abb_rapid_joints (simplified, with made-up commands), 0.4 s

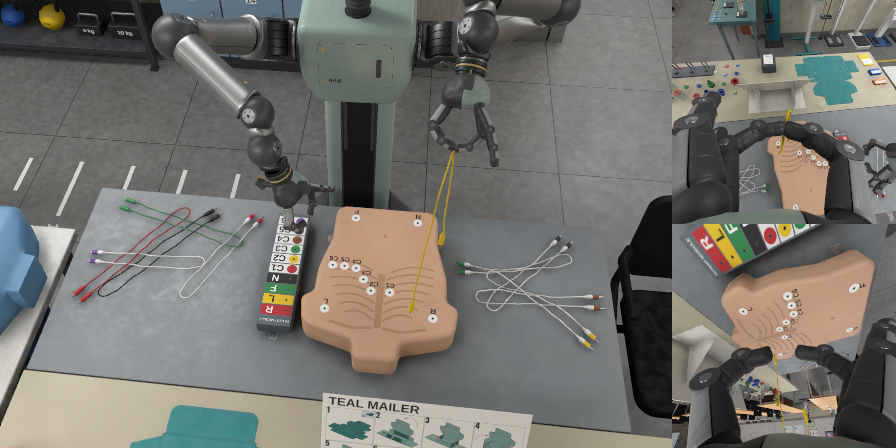R joints 132 32 -125 103 -46 33 8, 567 -83 279, 10 37 -92, -94 33 3, 23, tips 0 -21 129, 23 98 133, 0 19 131, -23 98 133. L joints 152 43 -107 95 -72 10 -136, 628 224 612, 81 -14 -58, -20 -98 -4, 0, tips 0 9 130, 23 -77 146, 0 -5 132, -23 -77 146. Torso joints 680. Base. Camera 1519 91 1571, -59 -7 -81, -9 100 -2
T_ROB_R: MoveAbsJ [132.0,32.2,-124.6,102.6,-45.9,32.6,8.3], v10, fine, tool0;
T_ROB_R: g_MoveTo 23.0;
T_ROB_R: Set_thumb [0.0,-21.3,128.7];
T_ROB_R: Set_index [23.0,98.4,132.8];
T_ROB_R: Set_middle [0.0,19.4,130.6];
T_ROB_R: Set_ring [-23.0,98.4,132.8];
T_ROB_L: MoveAbsJ [152.5,43.0,-107.0,95.0,-71.7,9.5,-136.1], v10, fine, tool0;
T_ROB_L: g_MoveTo 0.0;
T_ROB_L: Set_thumb [0.0,8.7,129.7];
T_ROB_L: Set_index [23.0,-77.0,145.7];
T_ROB_L: Set_middle [0.0,-4.9,132.1];
T_ROB_L: Set_ring [-23.0,-77.5,145.7];
Set_torso [680.3];
Set_base [0.0,0.0,0.0];

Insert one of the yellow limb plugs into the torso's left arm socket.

T_ROB_R: MoveAbsJ [126.8,31.9,-125.7,97.3,-39.7,34.1,-1.1], v100, fine, tool0;
T_ROB_R: g_MoveTo 22.6;
T_ROB_R: Set_thumb [0.0,-21.1,129.5];
T_ROB_R: Set_index [23.0,102.7,128.6];
T_ROB_R: Set_middle [0.0,18.8,131.0];
T_ROB_R: Set_ring [-23.0,102.7,128.6];
T_ROB_L: MoveAbsJ [151.4,32.9,-102.9,88.8,-69.5,16.2,-133.0], v300, fine, tool0;
T_ROB_L: Set_thumb [0.0,2.6,125.5];
T_ROB_L: Set_index [23.0,-76.8,145.0];
T_ROB_L: Set_middle [0.0,6.1,124.9];
T_ROB_L: Set_ring [-23.0,-78.5,144.7];
Set_base [0.0,-0.1,0.0];
